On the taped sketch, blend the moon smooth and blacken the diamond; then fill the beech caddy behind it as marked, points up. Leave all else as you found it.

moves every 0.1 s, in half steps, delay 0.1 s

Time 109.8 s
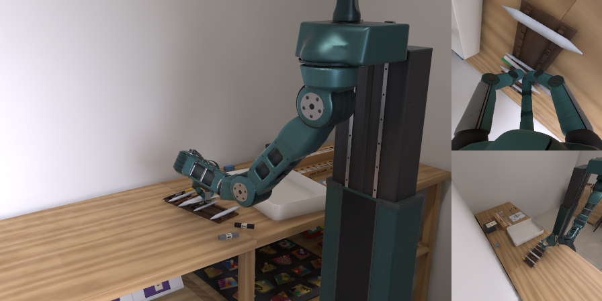C517 R480664657494586551420526446004t500485652i507504652m494504652e518625573

R418462417481498535500
R418462415479498535500
R420458416479496535500
R422454416477496534500
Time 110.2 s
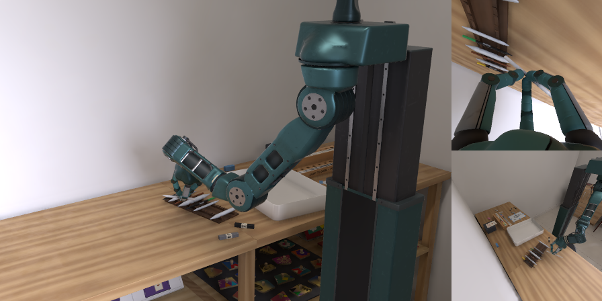C517 R462656638470587539418497444004t500485652i507504652m494504652e514626568

R424454418477498534500
R422452420477498536500
R422452418477496536500
R424454418477496536500
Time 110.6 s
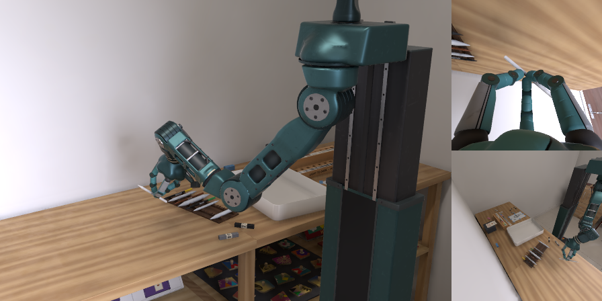C517 R444645620447581524424466445004t500485652i507504652m494504652e510624566

R428456419477496534500
R431458422478496532500
R443466434483498527500
R456474451488498522500
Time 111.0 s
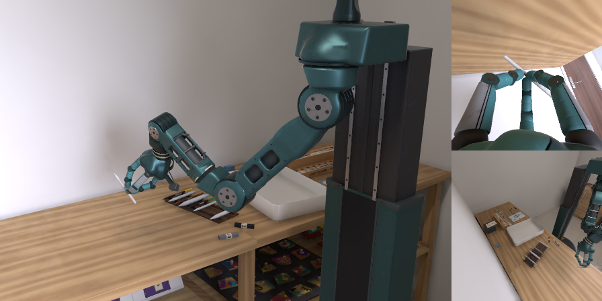C517 R428636602428568510437440451004t500485652i507504652m494504652e507623562

R477486473493498513500
R493496493
hold
hold
